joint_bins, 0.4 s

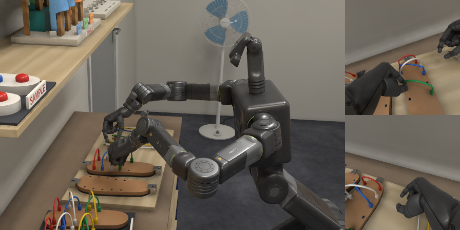R joints 85 37 -69 101 54 -68 82, 599 -67 85, 7 47 -88, 99 -15 0, 10, tips 15 29 124, 15 64 126, 6 44 74, -10 40 66, -21 39 59. L joints 87 46 -73 109 59 -67 70, 558 110 73, 1 -35 -94, -100 1 -2, 0, tips 16 -39 126, 17 -54 126, 7 -44 73, -10 -40 65, -22 -39 58. Torso joints 193. Base. Camera 469 1746 911, -6 -93 -37, -100 5 3

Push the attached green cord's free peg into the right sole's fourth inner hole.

128 128 128 127 128 128 128 27 128 128 128 128 128 128 128 128 128 128 128 128 128 128 128 125 128 127 126 127 131 127 0 128 128 128 128 128 128 128 128 127 128 128 127 128 128 128 128 128 128 128
